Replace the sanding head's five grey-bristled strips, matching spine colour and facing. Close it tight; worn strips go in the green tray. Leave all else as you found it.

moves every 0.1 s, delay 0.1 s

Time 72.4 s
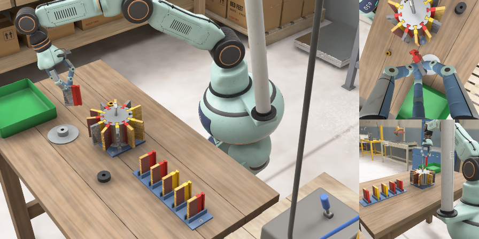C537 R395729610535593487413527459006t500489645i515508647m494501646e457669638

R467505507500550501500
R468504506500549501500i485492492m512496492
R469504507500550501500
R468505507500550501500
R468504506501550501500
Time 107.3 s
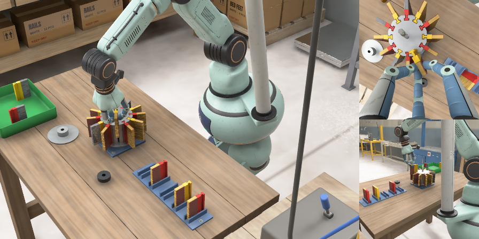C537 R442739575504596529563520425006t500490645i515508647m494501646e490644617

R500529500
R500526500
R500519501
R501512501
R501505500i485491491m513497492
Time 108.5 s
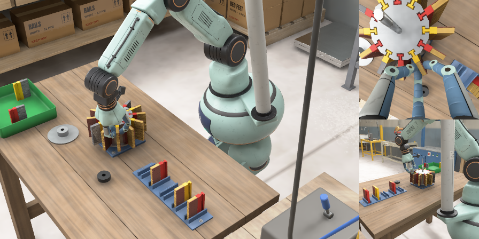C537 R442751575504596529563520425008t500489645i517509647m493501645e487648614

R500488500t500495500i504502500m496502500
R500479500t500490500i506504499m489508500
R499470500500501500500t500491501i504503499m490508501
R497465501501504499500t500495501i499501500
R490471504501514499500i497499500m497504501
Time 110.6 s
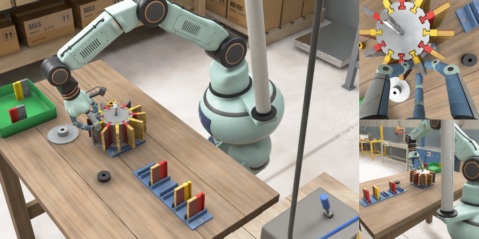C537 R423751585532593517471527408027t500478646i519511646m482511646e470661617

R499500499499501500500
Rt500504500i496498500m504498500
Rt500504500i496498500m504497500
Rt500504500i496498500m504497500
Rt500504501i500500499m505497500
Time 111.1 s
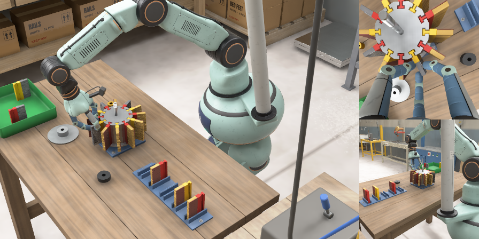C537 R422751584533593516470526408016t500484646i515508647m486507647e470661618

Rt500504500i500500499m505498499
Rt500499500m506498499
Rm506498500
Ri499500500m505498500
Rt500504499i495498498m504498498
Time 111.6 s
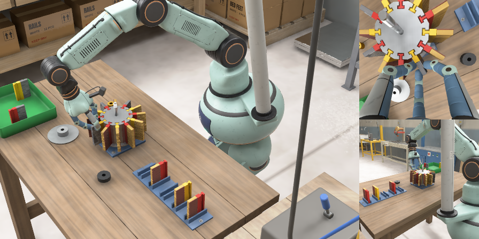C537 R422751584533593516470526408014t500484647i517509647m491505648e470661618

Rt500509497i490495495m508496494
Rt500512495i485492492m513493491
hold
Rt500508496m511496493
hold
R500498500
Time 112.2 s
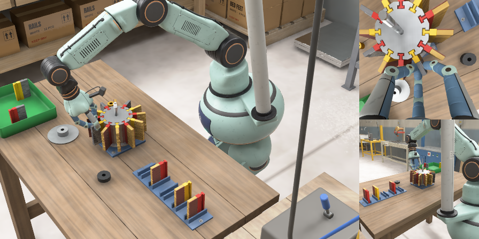C537 R422751584533593516470526408007t500490645i515509646m494501645e470661618

R500489500
R500478500
R500468499
R500461499
R500458500
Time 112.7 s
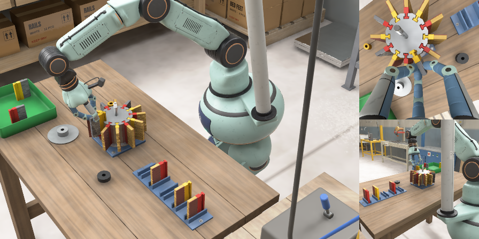C537 R422738584532593516470526408006t500490645i515509646m494501645e473657619

R499459501
R496463503501504499500
R491470508501511499500
R482485517500522499500
R474499526500532499500
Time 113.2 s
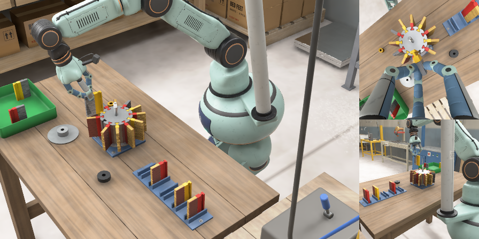C537 R419721588535593510455526415006t500490645i515509646m494501645e472656623

R467505532500539500500
R465507535500544500500
R465508535500545500500
R466508535501544500500i487491493
R465508535501545500500
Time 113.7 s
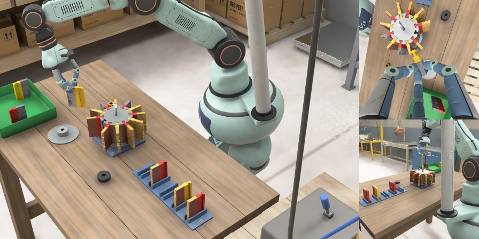C537 R400724605532593482408527473006t500490645i515509646m494501644e463660637

R466507535500545501500
R467507534500545501500
R466507534500545500500
R466508534501545500500
R466508534501545501500
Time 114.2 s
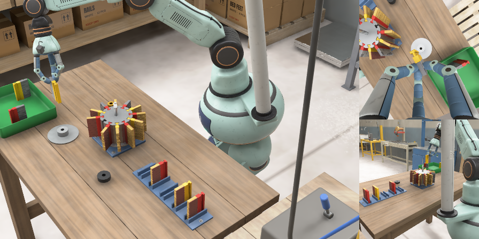C537 R381728623509593464418527551006t500490645i515509646m494501644e461660649

R466508534501545501500
R467508533501545500500
R466508532501545500500
R467508531501544501500
R468508530501543501500
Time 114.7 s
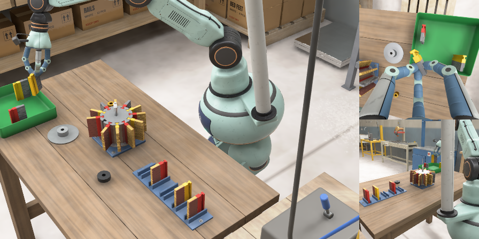C537 R361733641479593470484527595006t500490645i515509646m494501644e460662655

R470507527501539501500
R477505520501530501500
R485503513501520500500
R493502506501510500500
hold
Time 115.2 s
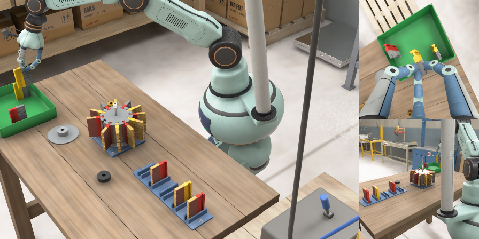C537 R350735651468593483530527591006t500490645i515509646m494501644e456667656

R500500499501500501500
hold
hold
R500508499500500501500
R500518499500501502500
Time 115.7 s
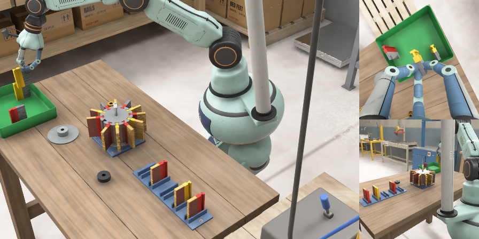C537 R350736651467593484530526592006t500490645i515509646m494501644e457666656

R501528499
R501535499500500501500
R500537500
R500535500
R501526500
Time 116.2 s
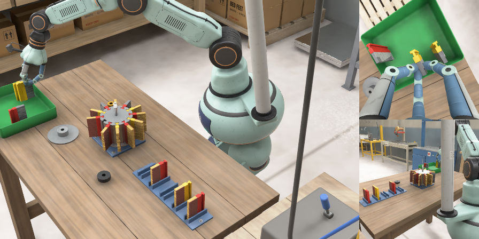C537 R350754651465592484530527591006t500490645i515509646m494501644e454670655

R501516500
R500507500
R500503500
Rm510498494
hold
R500500500500500500500m510497494
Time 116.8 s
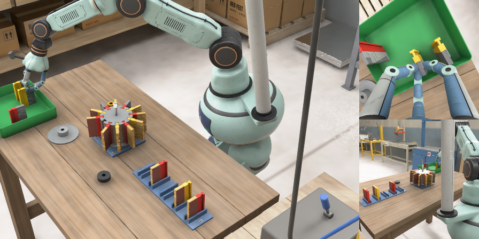C537 R350758651465592484530527591006t500490645i515508646m494501644e454671655

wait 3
R499501500t500506497i488493494m509497495
R500502500t500502499i495497498m504499498
R500501500t500499500i501500500m499500500
R500498500t500497500i502501500m497502500
R499490500t500496500i504502500m496503500
